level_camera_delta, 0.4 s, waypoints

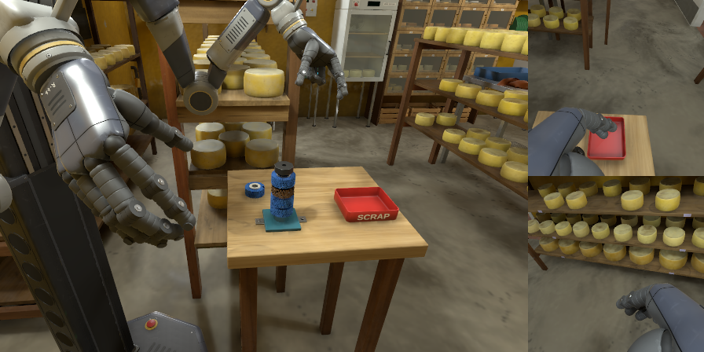R -81 152 271, 63 73 28, 16 23 -96, 96, tips 15 -12 123, 21 106 124, 4 106 125, -13 107 122, -28 104 102. L 131 149 689, 2 76 -65, -90 -28 -35, 96, tips 15 12 123, 23 -106 124, 6 -106 125, -10 -40 66, -21 -39 60. Base. Camera 485, 1 48 88, 100 -2 0

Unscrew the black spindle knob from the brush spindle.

R501500500 L483528488516527491481t500487501i500514501m500512500r500500500l500500500 B500500500
